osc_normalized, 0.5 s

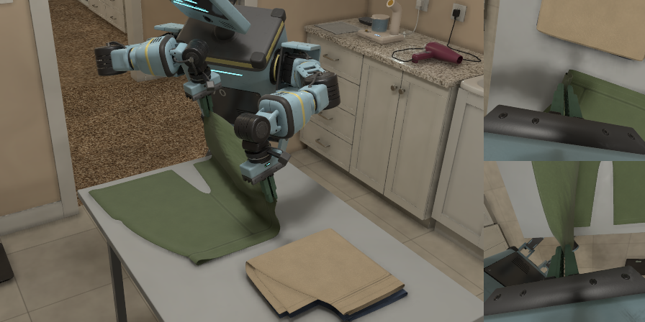R 347 42 985, -18 10 -98, 85 -48 -21, 4. L 635 376 916, -9 25 -96, 85 -48 -21, 5. Base. Camera 1846 810 1723, -81 -35 -48, -40 91 2

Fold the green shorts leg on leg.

[0.000, 0.000, 0.000, 0.000, 0.000, 0.000, 0.89, 0.000, 0.000, 0.000, 0.000, 0.000, 0.000, 1.00, 0.431, -0.492, 0.123]
